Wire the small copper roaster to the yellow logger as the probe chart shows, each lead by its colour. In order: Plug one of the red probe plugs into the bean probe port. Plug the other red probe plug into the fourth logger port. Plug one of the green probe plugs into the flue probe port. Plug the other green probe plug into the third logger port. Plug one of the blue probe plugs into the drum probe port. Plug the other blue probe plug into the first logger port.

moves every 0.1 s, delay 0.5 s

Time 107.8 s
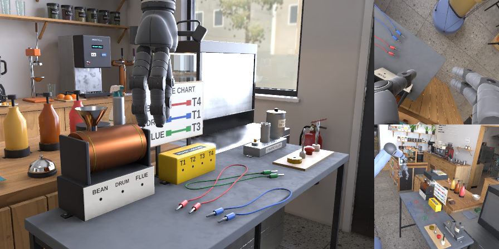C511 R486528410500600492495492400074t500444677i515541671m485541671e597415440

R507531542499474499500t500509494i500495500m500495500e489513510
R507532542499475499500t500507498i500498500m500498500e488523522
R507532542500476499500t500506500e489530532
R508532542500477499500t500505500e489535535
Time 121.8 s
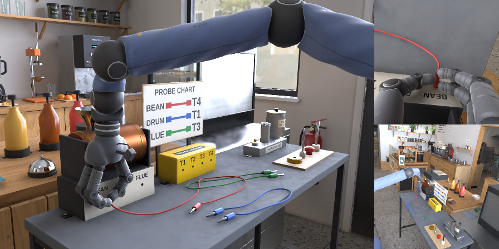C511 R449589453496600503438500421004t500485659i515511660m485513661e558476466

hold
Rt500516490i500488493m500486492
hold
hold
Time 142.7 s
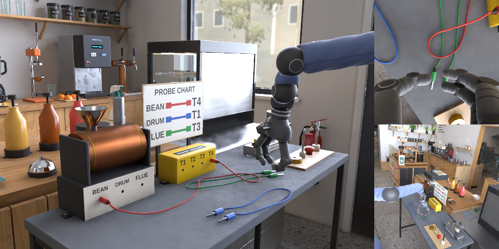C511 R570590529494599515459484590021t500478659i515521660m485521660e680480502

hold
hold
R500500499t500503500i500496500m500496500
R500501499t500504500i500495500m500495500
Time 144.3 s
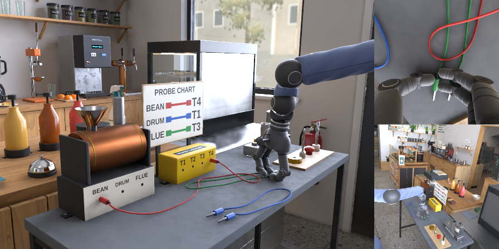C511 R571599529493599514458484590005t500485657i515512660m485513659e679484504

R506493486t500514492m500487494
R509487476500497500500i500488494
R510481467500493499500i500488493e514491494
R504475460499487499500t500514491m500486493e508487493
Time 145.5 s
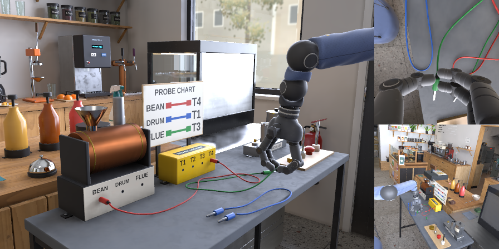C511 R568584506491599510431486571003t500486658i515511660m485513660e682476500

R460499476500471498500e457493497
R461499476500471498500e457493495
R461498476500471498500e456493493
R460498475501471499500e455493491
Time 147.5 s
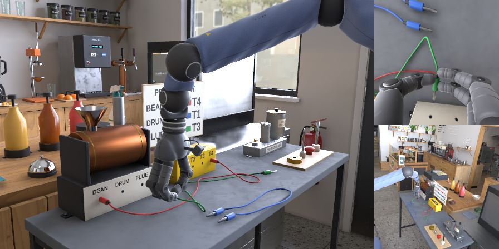C511 R489590465497600502441500419003t500486658i515511660m485513660e592462482

hold
hold
hold
R494499504500501500500
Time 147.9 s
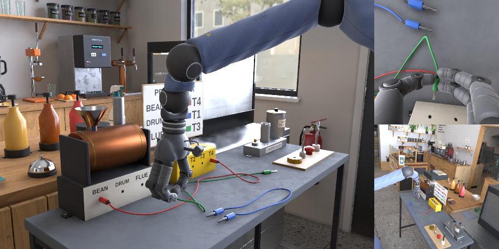C511 R489590465497600502441500419003t500486658i515511660m485513660e592462483

R487498509500502500500
R483499512500502500500
R483499513500502500500
R485498512500502500500
R487498509e489502494
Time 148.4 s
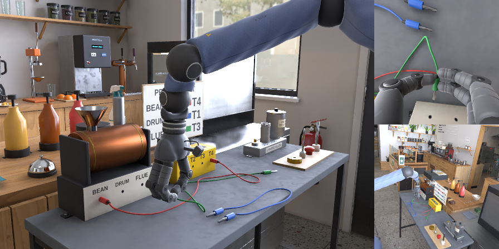C511 R489590465497600502441500419003t500486658i515511660m485513660e592462483

R493498504e492500495
Re496502499
hold
hold
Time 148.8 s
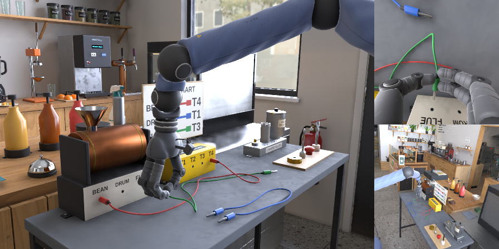C511 R482590471497600501438500421003t500486658i515511660m485513660e587465481

hold
R499499499
hold
R499499499
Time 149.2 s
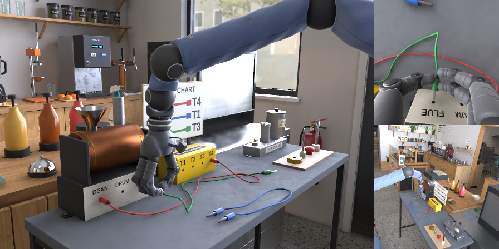C511 R480589473497600502438500422003t500486658i515511660m485513660e585464480

hold
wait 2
R500499499
R499499500501500500500
R497499502
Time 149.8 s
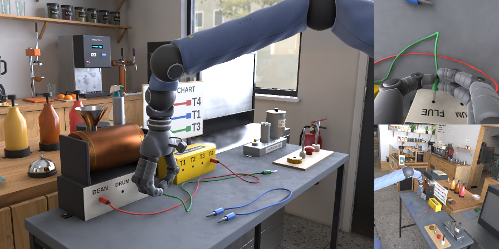C511 R479590473497600502438499422003t500486658i515511660m485513660e585465480

R496498502
R496499502
R495499502
R496499502
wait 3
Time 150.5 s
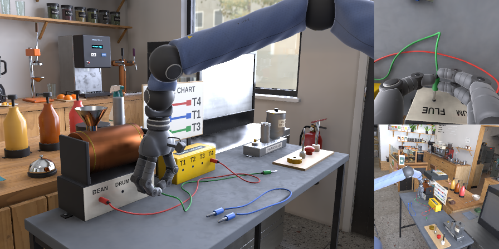C511 R478590474497600502438500422003t500486658i515511660m485513660e584465480

hold
hold
R501499498
hold
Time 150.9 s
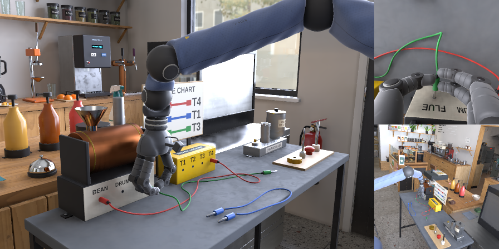C511 R477590475497600502438500422003t500486658i515511660m485513660e583465479

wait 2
R497498502t500517489i500485491m500483492
R493498505t500518488m500483491
R491498506501501501500
R491498506i500485491m500482491
R491498506t500519488
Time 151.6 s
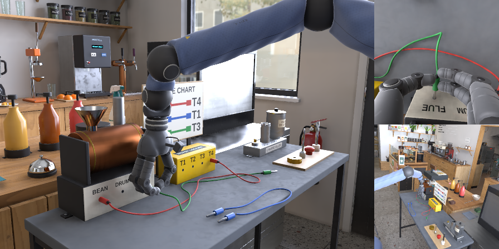C511 R477590475497600502438500422003t500486658i515511660m485513660e584465479

R492498506
R493499505
R495499504
R495499503
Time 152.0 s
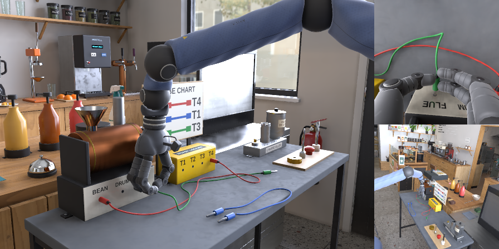C511 R475589477497600503438500422003t500486658i515510660m485513660e582466479

R495500504
hold
hold
hold
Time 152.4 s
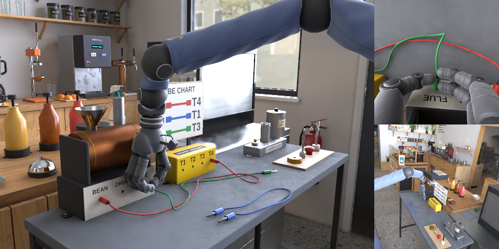C511 R473589479496600503437500422003t500486659i515510660m485513661e580467478

R497499502
R499499500
R501500499
R502500498
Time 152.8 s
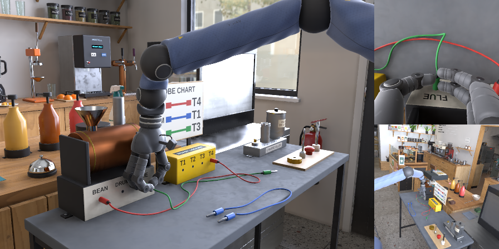C511 R473589479496600503437500422003t500486659i515510660m485513661e580467478

R502499497
hold
hold
R501498498
hold
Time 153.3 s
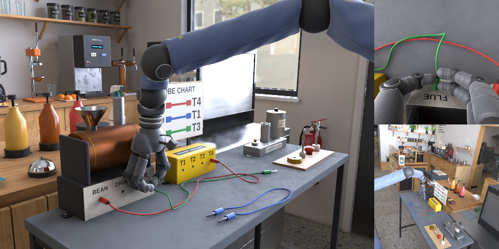C511 R473589479496600503437500422003t500486659i515510660m485513661e581467478

hold
Rt500519487i500484490m500481490
Rt500518488i500485491m500482490
Rt500510493i500493495m500491494
Rt500498498i500505499m500502498
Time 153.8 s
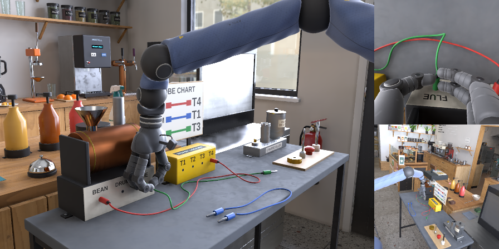C511 R473589479496600503437500422003t500486659i515510660m485513661e581466478

Rt500492499i500510499m500507499
Rt500491500i500510499m500508499
Rm500507500
R499499499t500498501i500503501m500503501
Rm500500501
R501497497
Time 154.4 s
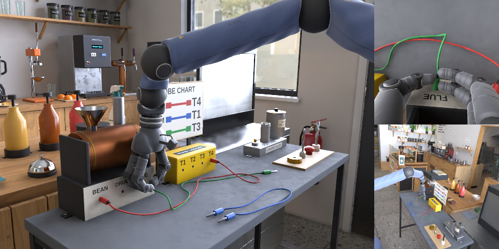C511 R473589479496600503437500422006t500485658i515513660m485514660e581466478

R506491494i500499500m500499500
R513485493500501500500
R522479495500504500500
R531478502500509500500
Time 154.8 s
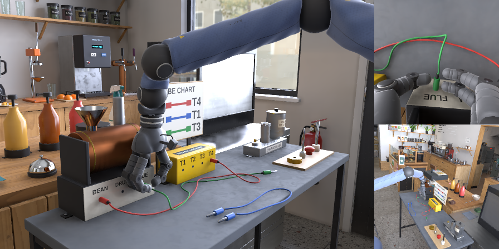C511 R473589479496600503437500422021t500478659i515521660m485522660e581466478

R539485516499516499500e534494516
R543493527499522499500e536501520
R544498532499526499500e537506522
R541499531499528499500e535508520
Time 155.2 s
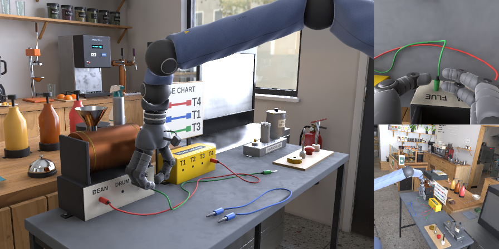C511 R478584477496600504435500424020t500478659i515521660m485521660e587463480

R540499529499529499500e534509518
R537498527499528499500e532509516
R536498526499528499500e531510515
R535499526499529499500e530510514
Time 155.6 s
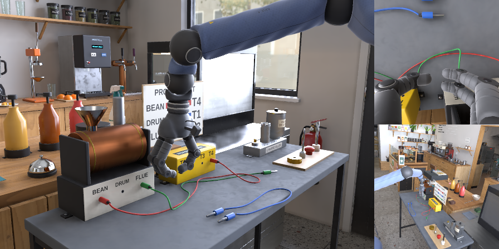C511 R493580485497600504419500442020t500478659i515521660m485521660e599461485

R535499525499529499500e530510513
R534499525500528499500e529509511
R534499524500528499500e528499505
R535498525499529500500e528495502
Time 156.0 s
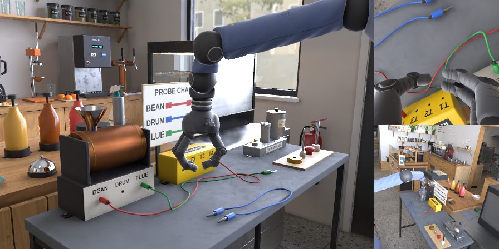C511 R512580499499600503401499485020t500478659i515521660m485521660e619464494

R535497525499528500500e531501505
R537498527500529500500e533509508
R538500528500529500500e534513509
R540500529499528500500e535513508
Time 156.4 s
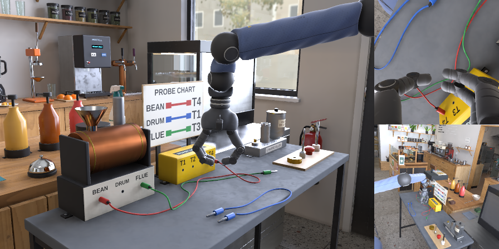C511 R526580508500600502402500522020t500478659i515521660m485521660e629467498

R541500530499526500500e536513506
R541501530500524500500e534513505
R537504527501520500500e530513504
R530506522501515500500e523512504
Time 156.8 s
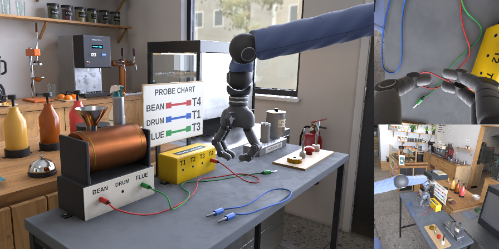C511 R541580519500600501421500561020t500478659i515521660m485521660e644467500

R520510514500508499500
R511511507500504499500
R505508502
R502502500
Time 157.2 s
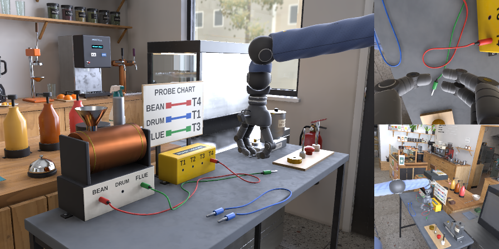C511 R559581532500600499448500586020t500478659i515521660m485521660e660471502

hold
hold
hold
hold
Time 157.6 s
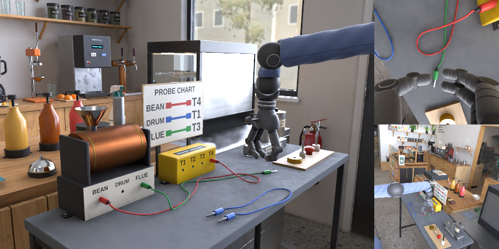C511 R567586538500600499459501591020t500478659i515521660m485521660e667476503

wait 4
R500497499
hold
hold
hold
R500509499
R501519499
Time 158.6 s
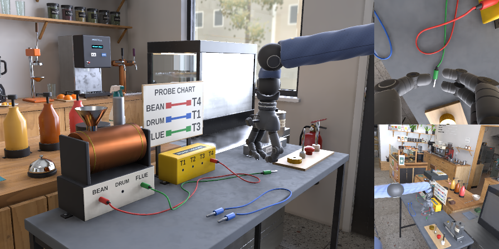C511 R567586538500600500459501591020t500478659i515521660m485521660e667476503

R501524499500499501500e500514505
R501523499e500512504
R501518499
R500513498
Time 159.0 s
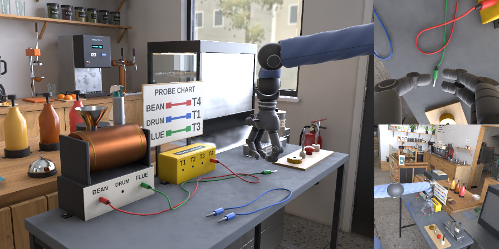C511 R567586538500600500459501591020t500478659i515521660m485521660e667476503

R500506498
hold
hold
hold
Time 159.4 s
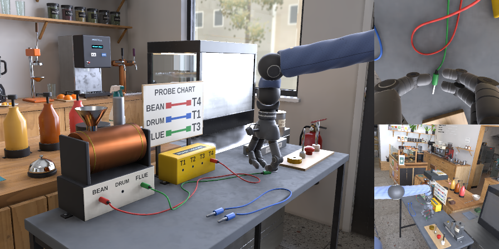C511 R568597538500600499458500591020t500478659i515521660m485521660e667481505

hold
R501500499
hold
hold
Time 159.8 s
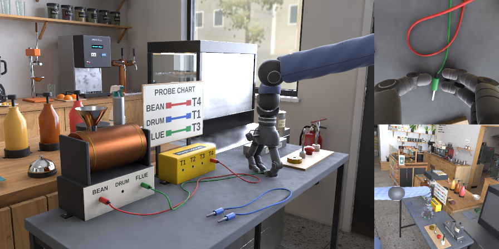C511 R568599538500600500458500591020t500478659i515520660m485521660e667482505

hold
Rt500504500i500495500m500495500
R500500499
Rt500504500i500495500m500495500
Rt500503500i500495500m500495500
Rt500503500
Rt500502499i500497499m500497499
Rt500510495i500491496m500492496
Rt500516491i500486493m500487493
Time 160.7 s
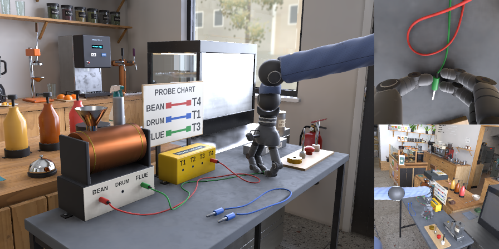C511 R568599538499600500458500591013t500481658i515517660m485516660e667482505

Rt500513492i500488494m500488494
Rt500511494i500490495m500489495
Rt500509496i500491496m500490496
Rt500508496i500492496m500491496
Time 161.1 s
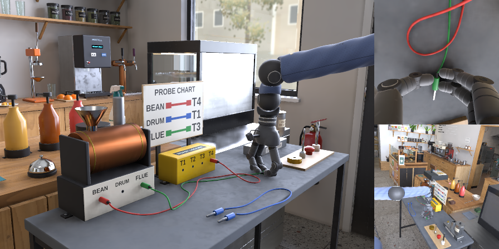C511 R568599538499600500458500591009t500483658i515514660m485514660e667482505

Rt500507496i500493496
Rt500506497i500493497m500492497
Ri500494497m500493497
Rt500506497i500495497
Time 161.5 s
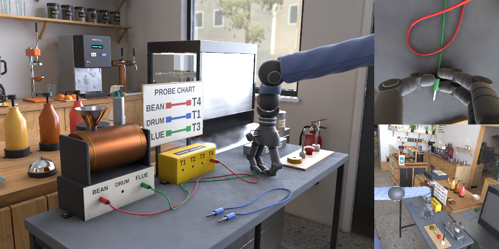C511 R568599538499600500458500591005t500485657i515512660m485514660e667482505

Rt500505498m500493498
R501499494t500509496i500492496m500490496
R502497487t500514492i500488493m500487493
R505494477500497499500m500486493
R507490469500491499500t500514492i500488493
R507488464499484499500e509491496
R507488464498477498500i500487493e505487495
R504487466498472497500
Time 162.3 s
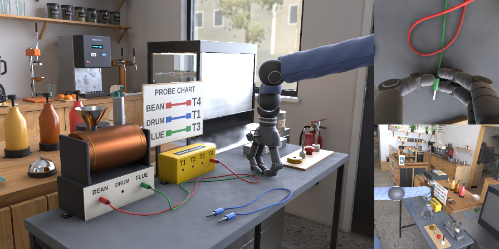C511 R568599536500600500458500591005t500485658i515512660m485514660e668482505

R501487470498470497500
R497485475498470497500
R493483480498470497500e484484495
R488481487499471497500e478481494
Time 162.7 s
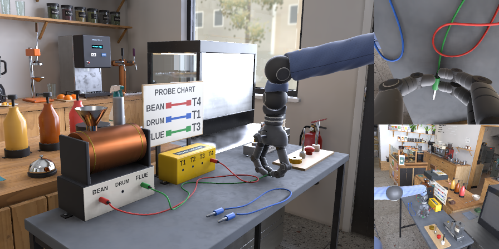C511 R571595523501600499439501579004t500486658i515512660m485513660e672478503

R484482493500471497500e473482494
R481482498500470496500
R479484500500471496500
R478487501501471497500
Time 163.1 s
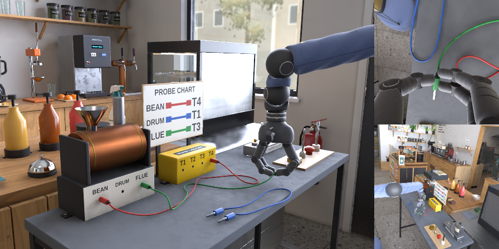C511 R570590513505600498414505550004t500486658i515511660m485513661e670474502

R477490501501471498500e471487493
R476493501501470498500e470488493
R474497500502470497500e470491494
R473503500503471498500e470495495
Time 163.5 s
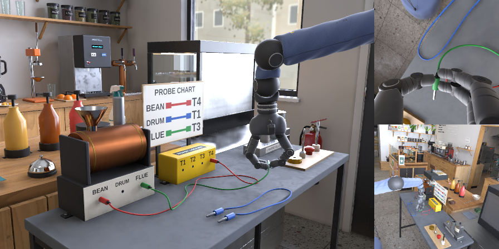C511 R564583511510599501401510509004t500486658i515511660m485513661e660465499

R472507501503471498500e471498495
R472509501502472498500e473501496
R473512502502475499500e475504498
R477514502502481500500e479506500
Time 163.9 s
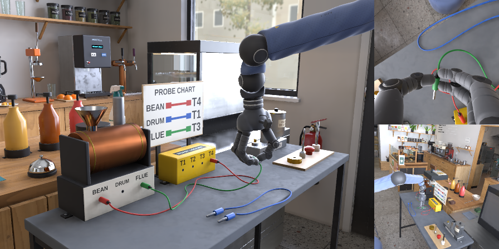C511 R552580513512599507409514462004t500486658i515511660m485513661e644458495

R482516503502488500500
R488512503501494501500
R494507501501497501500
hold
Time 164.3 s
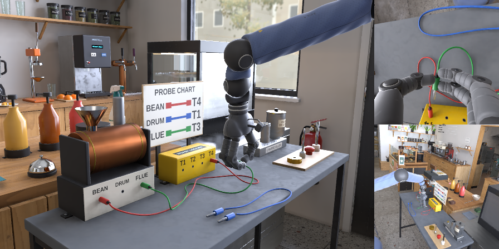C511 R541585515511598514432518429004t500486658i515511660m485513661e631457493

hold
R499498498500500500500
hold
hold
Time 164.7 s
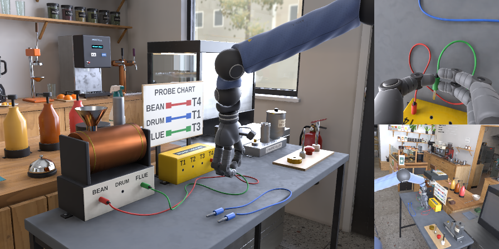C511 R535590516509598517440519422004t500486658i515511660m485513661e626459494

hold
hold
hold
R494498504
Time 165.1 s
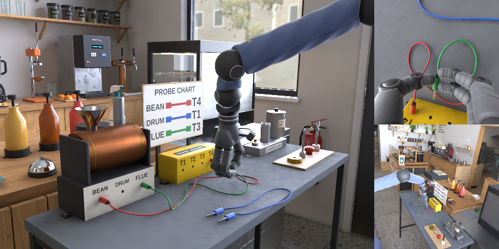C511 R535590516509598517441519422004t500486658i515511660m485513661e626460494

R487498510500501500500
R482498513
R481498514500502500500
R484498512
R488498510e487504498
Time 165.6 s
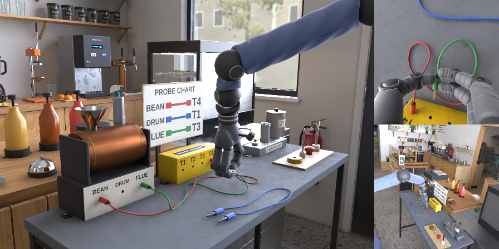C511 R535590516509598517441519422004t500486658i515511660m485513661e626460494

R493497505501500501500
hold
hold
hold
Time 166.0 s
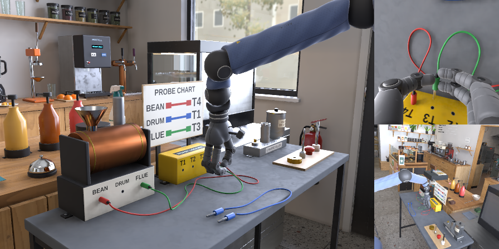C511 R527590523509598516439519423004t500486658i515511660m485513661e620462494

R500499499
R498499500
R497499501
R496499502
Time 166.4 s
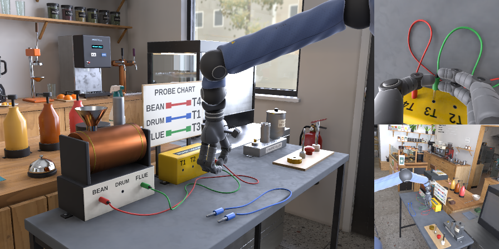C511 R525590525509598517439519423004t500486658i515511660m485513661e617462493

R496499502
R496498503
R496498502
R497498501
hold
